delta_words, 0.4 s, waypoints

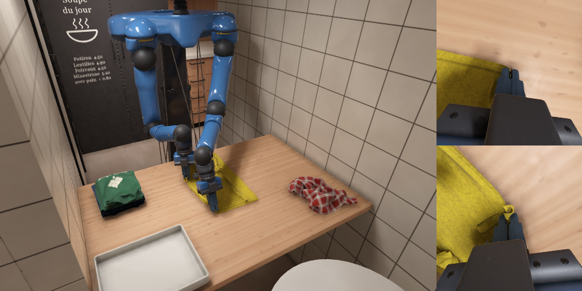R -141 801 1035, 5 99 -12, -100 5 -3, 6. L -10 804 829, 20 89 -40, -88 -2 -48, 4. Base. Camera 829, 1 52 86, 100 -1 0

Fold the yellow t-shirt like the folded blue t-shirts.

R right 6 up 28 away 7 ccw 5 tipright 7 close 1 L right 8 up 18 away 5 close 4 B500500500
